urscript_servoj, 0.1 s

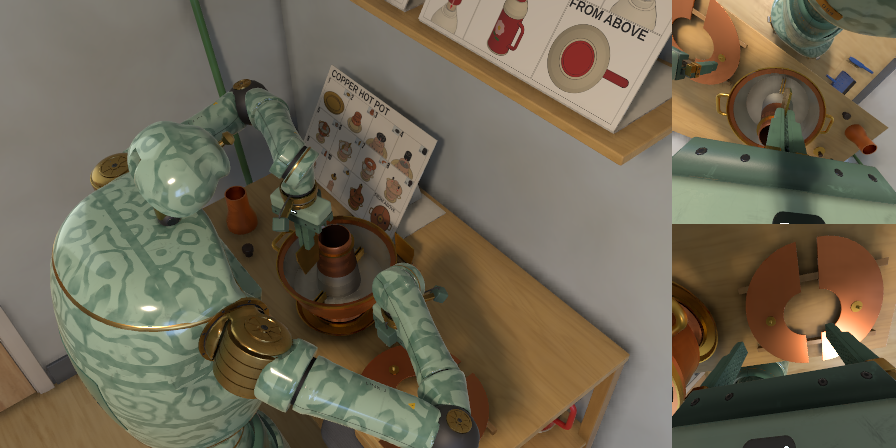R joints 68 55 -75 129 104 -111 -76, 379 -218 127, 5 1 -100, 5 -100 -1, 110. L joints 101 14 -78 121 143 -125 -8, 322 10 295, 1 1 -100, -34 94 1, 2. Torso joints 310. Base. Camera -120 -834 1309, 36 60 -72, 81 -58 -7
servoj([1.1796, 0.9629, -1.3065, 2.2486, 1.8136, -1.9412, -1.3269]) # right
rq_move(0) # right
servoj([1.7614, 0.2377, -1.3550, 2.1072, 2.4878, -2.1802, -0.1431]) # left
rq_move(250) # left
set_torso([0.310])
set_base([0.000, 0.000, 0.0000])

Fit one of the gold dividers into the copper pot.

servoj([1.0631, 1.0036, -1.2977, 2.1907, 1.6898, -1.8399, -1.4592]) # right
servoj([1.6213, 0.2257, -1.4069, 2.1275, 2.3198, -2.1666, -0.1455]) # left
rq_move(255) # left
set_torso([0.311])
set_base([0.000, 0.000, -0.0002])
